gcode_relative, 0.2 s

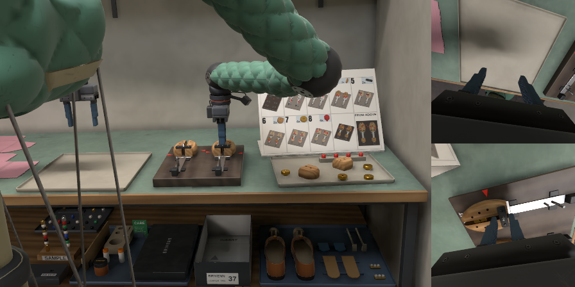R 810 -77 87, 0 0 -100, -95 -30 0, 25. L 627 326 172, 0 0 -100, 30 -95 0, 70. Base. Camera -509 -623 507, 88 38 -29, 38 -92 -5

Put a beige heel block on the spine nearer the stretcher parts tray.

T1 G91 G1 X-3.6 Y-24.5 Z22.2 A-0.1 B0.0 C11.8 S24.7
T2 G91 G1 X0.0 Y0.3 Z-0.1
